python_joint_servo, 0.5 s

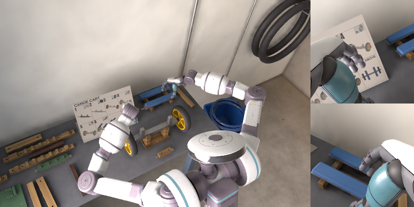R joints 111 57 -98 90 84 -42 35, 832 -291 161, -7 28 -96, 99 11 -4, 74, tips 21 12 153, 34 107 154, 9 106 154. L joints 79 39 -51 114 48 -85 58, 721 73 227, -3 -21 -98, -100 7 2, 74, tips 21 -12 153, 34 -106 155, 9 -106 154. Torso joints 480. Base. Camera -267 619 1758, 51 -37 -77, -51 -86 8
right.servo_j([1.936, 0.992, -1.717, 1.565, 1.474, -0.737, 0.610])
right.gripper.move(0.074)
right.move_thumb(0.021, 0.012, 0.153)
right.move_index(0.034, 0.107, 0.154)
right.move_middle(0.009, 0.106, 0.154)
left.servo_j([1.387, 0.684, -0.883, 1.997, 0.831, -1.488, 1.016])
left.gripper.move(0.074)
left.move_thumb(0.021, -0.012, 0.153)
left.move_index(0.034, -0.106, 0.155)
left.move_middle(0.009, -0.106, 0.154)
torso.move(0.480)
base.move(0.000, 0.000, 0.000)

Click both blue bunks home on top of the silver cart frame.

right.servo_j([1.949, 0.694, -1.793, 1.277, 1.183, -0.813, 0.790])
right.gripper.move(0.066)
right.move_thumb(0.022, 0.017, 0.153)
right.move_index(0.034, 0.102, 0.155)
right.move_middle(0.009, 0.101, 0.154)
left.servo_j([1.494, 0.470, -1.054, 1.830, 0.613, -1.636, 1.060])
left.gripper.move(0.066)
left.move_thumb(0.021, -0.016, 0.153)
left.move_index(0.034, -0.102, 0.155)
left.move_middle(0.009, -0.102, 0.154)
